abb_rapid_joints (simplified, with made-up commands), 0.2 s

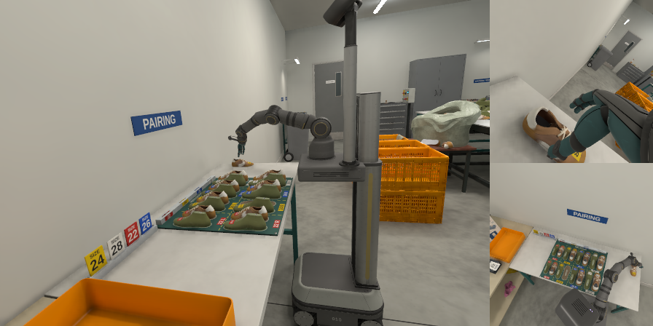R joints 3 66 -39 59 4 38 78, 609 -306 90, 23 0 -97, 0 -100 0, 70, tips 13 -2 105, 18 80 105, 3 81 105. Torso joints 586. Base. Camera 92 1368 464, 27 -93 -24, -96 -26 -9
MoveAbsJ [2.5,66.3,-39.3,58.6,4.4,38.3,78.0], v10, fine, tool0;
g_MoveTo 70.0;
Set_thumb [12.7,-2.1,104.6];
Set_index [17.6,80.5,105.1];
Set_middle [3.0,80.6,105.4];
Set_torso [586.2];
Set_base [0.0,0.0,0.0];

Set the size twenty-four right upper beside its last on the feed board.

MoveAbsJ [4.1,69.7,-38.8,55.6,4.9,37.4,78.7], v100, fine, tool0;
g_MoveTo 70.3;
Set_thumb [12.7,-1.6,104.6];
Set_index [17.5,80.7,105.0];
Set_middle [3.1,80.8,105.4];
Set_base [-0.1,-0.2,0.0];
